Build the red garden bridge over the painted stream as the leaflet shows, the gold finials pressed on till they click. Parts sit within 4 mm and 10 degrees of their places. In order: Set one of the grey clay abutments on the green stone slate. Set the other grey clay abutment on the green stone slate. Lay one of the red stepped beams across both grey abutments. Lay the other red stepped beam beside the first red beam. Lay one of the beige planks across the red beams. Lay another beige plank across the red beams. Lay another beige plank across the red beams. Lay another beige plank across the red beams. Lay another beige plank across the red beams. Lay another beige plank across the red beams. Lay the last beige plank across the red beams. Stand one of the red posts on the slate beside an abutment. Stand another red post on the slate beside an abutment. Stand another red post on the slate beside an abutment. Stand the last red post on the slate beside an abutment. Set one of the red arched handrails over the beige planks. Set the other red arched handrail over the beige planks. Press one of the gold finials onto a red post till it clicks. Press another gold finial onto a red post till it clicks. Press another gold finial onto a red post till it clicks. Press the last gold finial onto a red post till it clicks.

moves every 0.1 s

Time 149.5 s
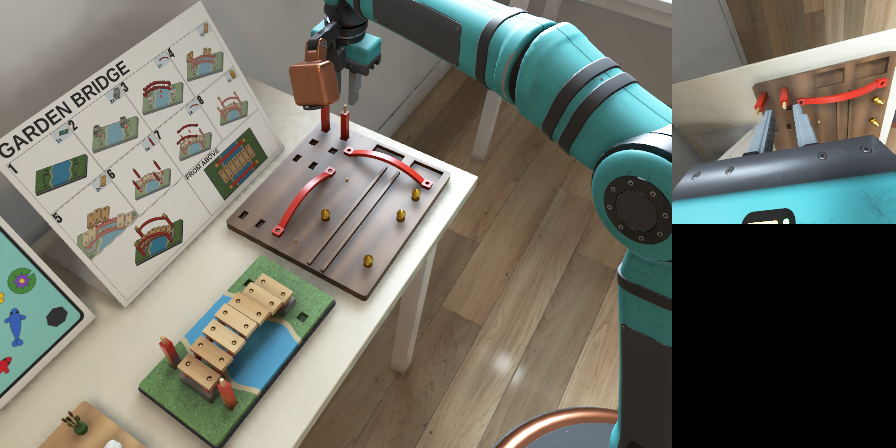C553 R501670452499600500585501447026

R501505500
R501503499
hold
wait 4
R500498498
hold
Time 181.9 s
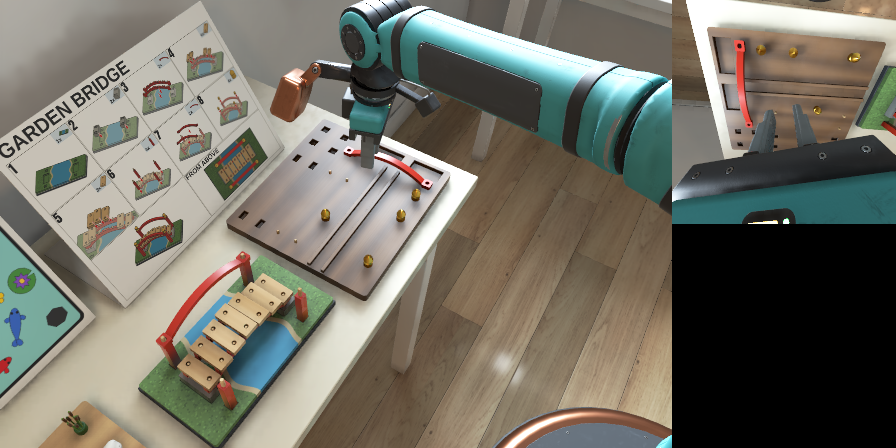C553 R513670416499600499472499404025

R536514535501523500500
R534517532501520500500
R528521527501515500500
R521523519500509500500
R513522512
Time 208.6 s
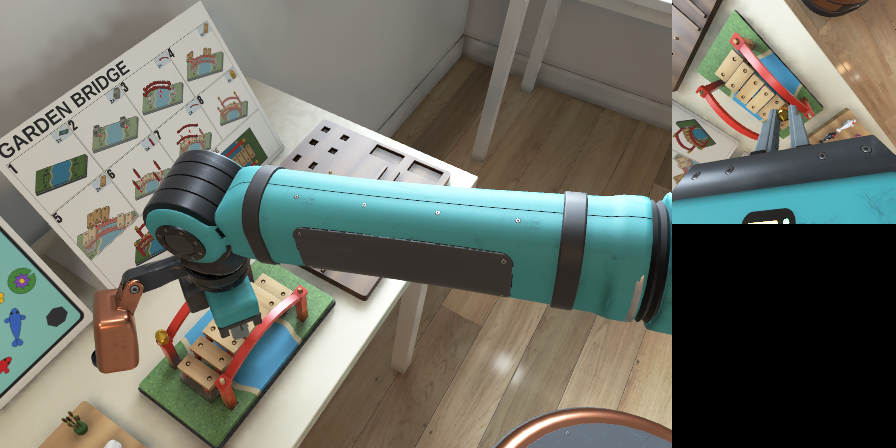C553 R467663331500600501543501410014

R486509464499498501500
R490511472
R494511482
R497510491
R500507497
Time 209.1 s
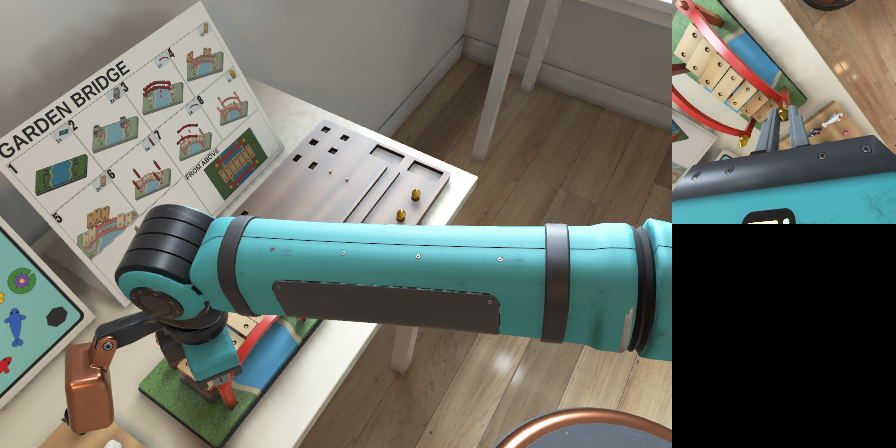C553 R463667320499600500544501410014

R501505499
hold
hold
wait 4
R501499501
hold
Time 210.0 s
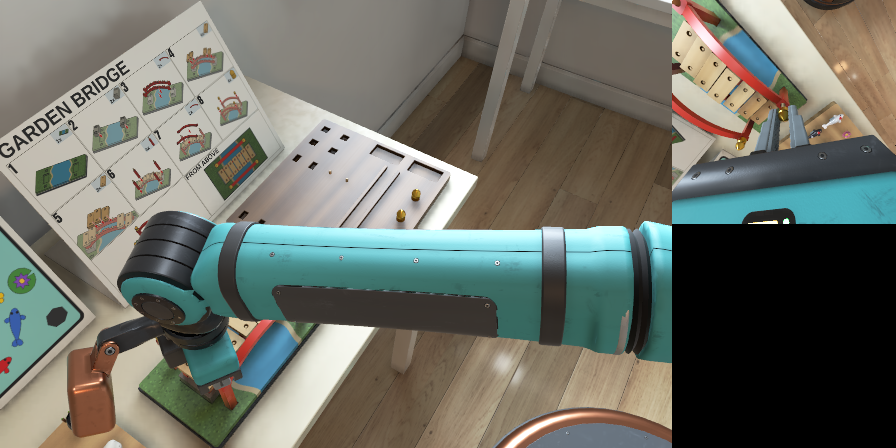C553 R463669320499600500544501410014

hold
R501502501
R501504501
R501507501500499500500
R501508500
R501508500
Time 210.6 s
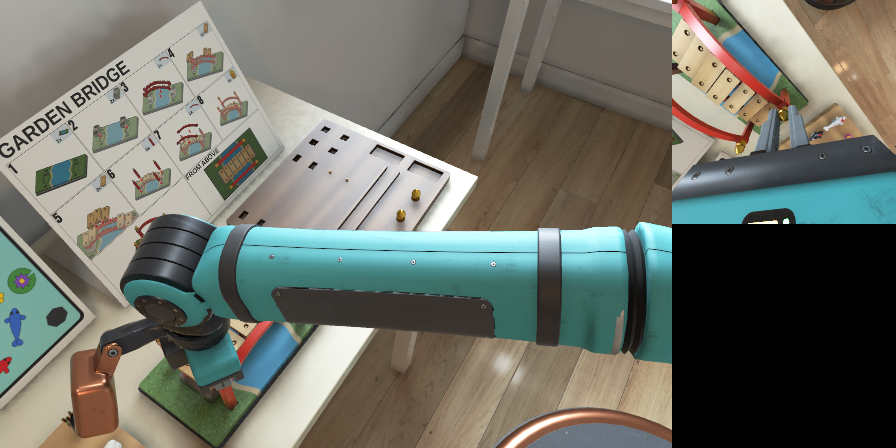C553 R463671321499600500545500411014

R501508500
R501508500
R501508500
R501508500
R501510500
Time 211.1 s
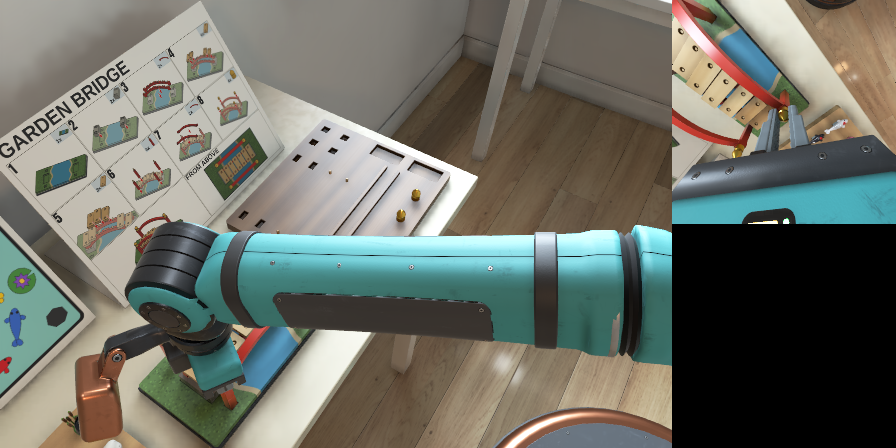C553 R463673321499600500545501411014

hold
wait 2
R501503500
R501497500
R501495499
R501494499
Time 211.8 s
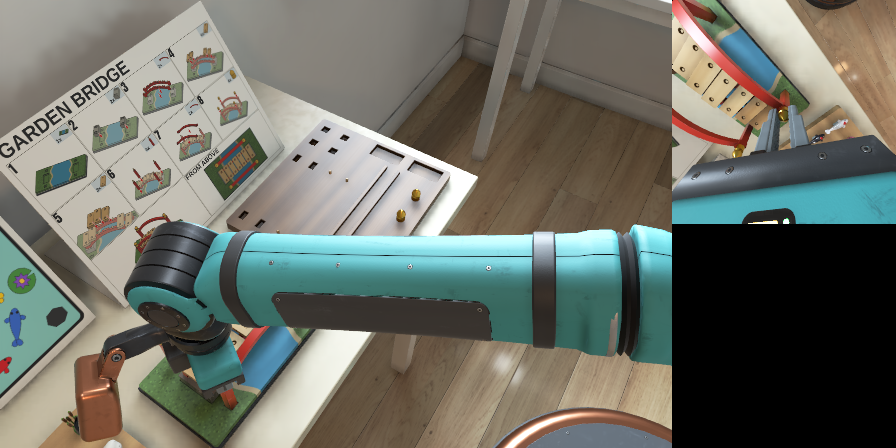C553 R463673321499600500545500411014

hold
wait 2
R501498500
hold
hold
R501502500
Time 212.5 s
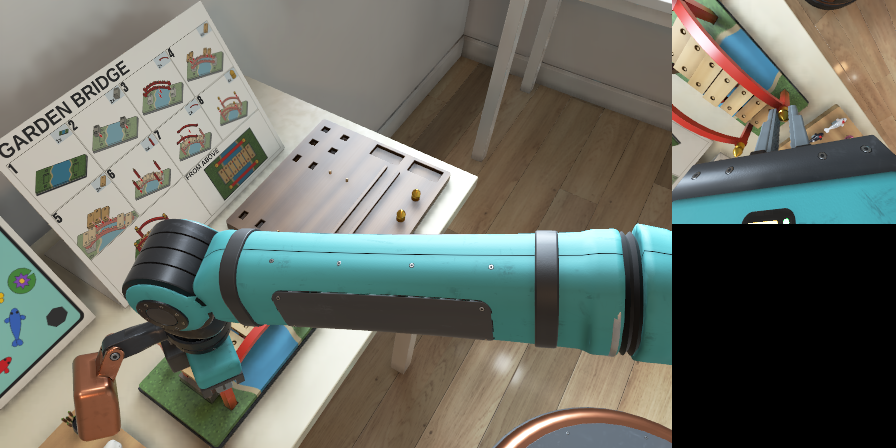C553 R463672320499600500545501411014

R501504500
R501505500
hold
hold
hold
R501500500500500500510
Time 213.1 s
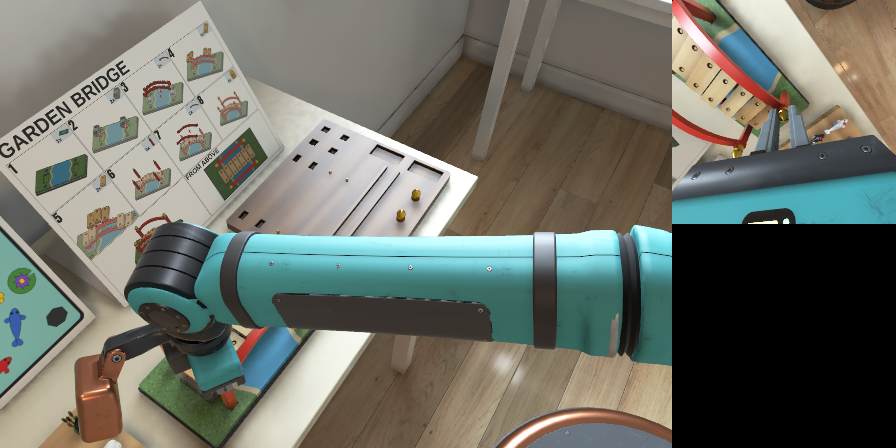C553 R463673320499600500545501411014

R501500500500500500509
hold
hold
R501498500
R501491500
R503483502
